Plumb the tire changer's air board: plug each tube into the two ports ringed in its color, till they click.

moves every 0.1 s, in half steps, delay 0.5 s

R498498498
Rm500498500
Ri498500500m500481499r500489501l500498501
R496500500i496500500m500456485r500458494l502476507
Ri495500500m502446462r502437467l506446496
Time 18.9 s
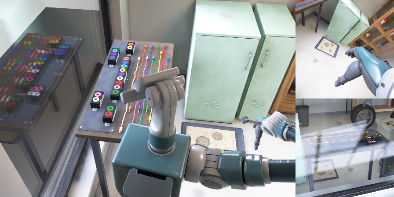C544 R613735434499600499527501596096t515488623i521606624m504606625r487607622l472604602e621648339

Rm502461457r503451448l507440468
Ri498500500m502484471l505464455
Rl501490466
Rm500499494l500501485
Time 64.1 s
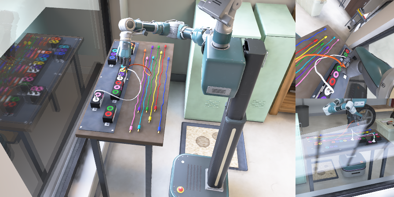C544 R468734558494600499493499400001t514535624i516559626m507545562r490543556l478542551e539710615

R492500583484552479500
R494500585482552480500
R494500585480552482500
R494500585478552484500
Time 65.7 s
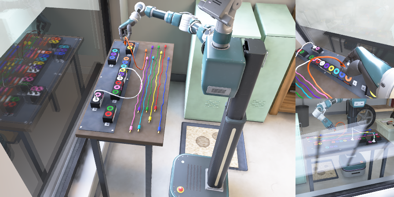C544 R462737627501576435400500498001t514535624i516559626m507545562r490543556l478542551e559705625

R504520498
R504508498
R502504496
hold
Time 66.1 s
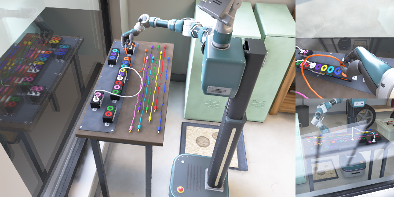C544 R462755631489570429401500516001t514535624i516559625m507545562r490543556l478542551e563713623

R502500498
hold
hold
hold
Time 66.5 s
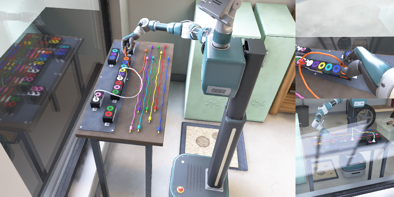C544 R462761631489570429401500516001t514535624i516559625m507545562r490543556l478542551e561715622

hold
hold
R504496496
hold
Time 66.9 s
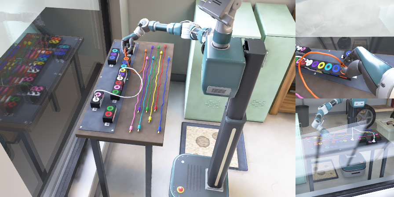C544 R461761631489570429401500516001t514535624i516559625m507545562r490543556l478542551e561716622

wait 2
R502498498498500500500
R504504500488500501500
R504508502478500500500
R504510500482500500500
R502506498492500499500
R502502496
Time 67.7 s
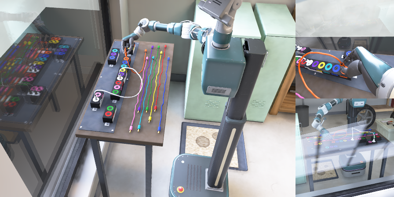C544 R462761631489570429401500516001t514535624i516559625m507545562r490543556l478542551e561715622

R502502496
R502504496
hold
R502502496
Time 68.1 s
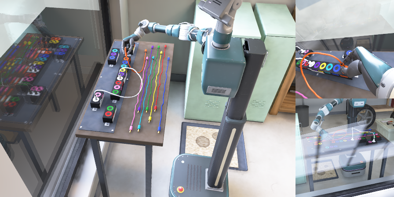C544 R462763631489562422401502516001t514535624i516559625m507545562r490543556l478542551e557718620

R502502496
R502502496
R504502496
R504502496
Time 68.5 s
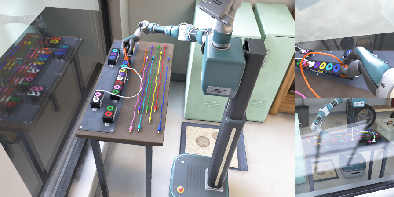C544 R462764631489561422401502516001t514535624i516559625m507545562r490543556l478542551e556718619

R504502496t501511497
R504502496
R504504498
R502506498t501513496i502487496
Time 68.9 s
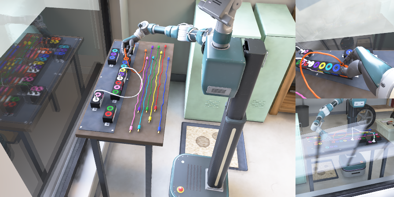C544 R461764631489561422401502516001t514535624i516559625m507545562r490543556l478542551e556719619

R502506496t501516494i503485494
R504508496t501518493i503482493
R504510496t501520492i503480492
Rt502522491i504478491
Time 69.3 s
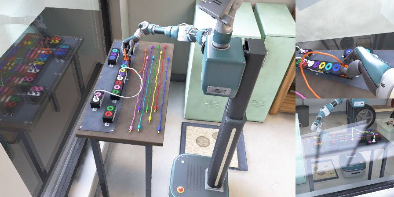C544 R462765631489561422401502516001t514535624i516559625m507545562r490543556l478542551e556719619

Rt502523490i504477489
hold
hold
hold
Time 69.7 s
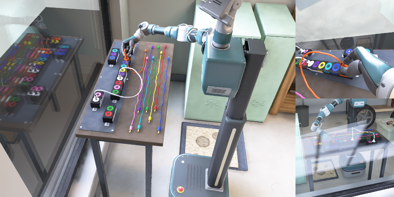C544 R461766631489561422401502516001t515536624i516558625m507545562r490543556l478542551e555719618

hold
hold
R502498496t501515495i499484494
R500496496t500504499i499496499
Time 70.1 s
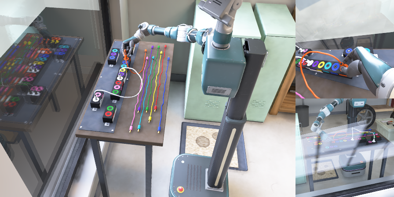C544 R462767631489561422401502516000t515536624i519558625m507545562r490543556l478542551e555719618

R500488496512500501500t500499500i501501500e513486511
R501482492526500497500t500499500i501501500
R505476489534500497500t500499500i501502500
R505474489536500497500t501498500i501502500
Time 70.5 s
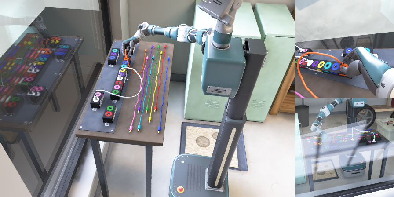C544 R462767631489562422401502516000t515536623i520558625m507545562r490543556l478542551e555719618

R503474490536500499500t501496499i501503499
R501478492532500499500t500496500m500500501r500499501l500500501
R501486494520500500500t500497500i497502500m500499505r500498504l501498503
R502492496508500499500t500498501i497502501m500498507r500499503l501497504
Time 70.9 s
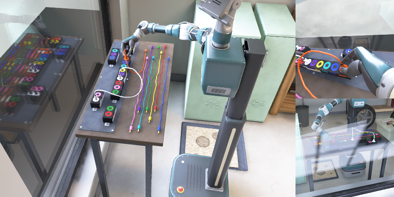C544 R461765631490570429401502516004t514534624i519560626m507545562r490543556l478542551e558717620

Ri497501501m500498508r500499506l500499504
Ri498501500m499500506l500500503
R502498498502500500500t500503500i498497499m499501505r500499506l501500505
R502498496514500499500t500505500i499494500
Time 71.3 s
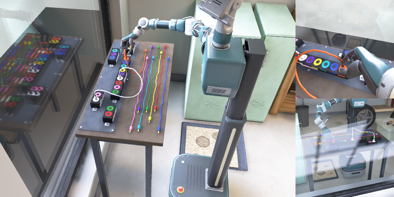C544 R462761630491585447401500516009t515530624i520563625m507545563r490543556l478542552e566710625

R501496492526500495500i500495500
R499492490532500495500t500504500i500495500
R499492490532500495500t500504500i500496500
R501496492532500495500t501505498i501494498l500500499
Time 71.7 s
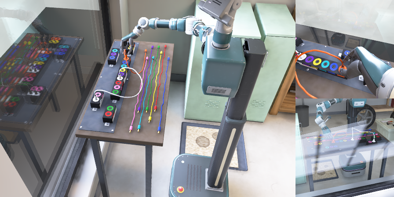C544 R462761630492585449401500516010t515529624i516565626m506543572r490541563l478540557e567709625

R501498492532500495500t502516494i503482493m500500497r500500497l500500498
R499498490532500495500t503525490i505474488l500500497
R499496490532500495500t502519493i504481492m500500497r500500497
R501496492520500496500t501513496i502486495m500500497r500500497l501500498
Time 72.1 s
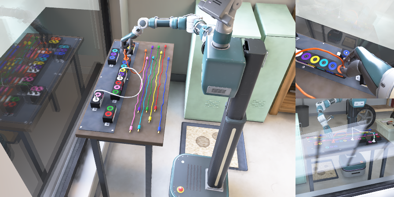C544 R461761630494593464401500516002t515534624i516559626m506544574r490540566l479539560e568706626

Rt501507498i502491497m500500497r500500497l501501498
R502498498502500500500t500505499i501494498m500500497r500501498l500501498
Ri501493498
hold
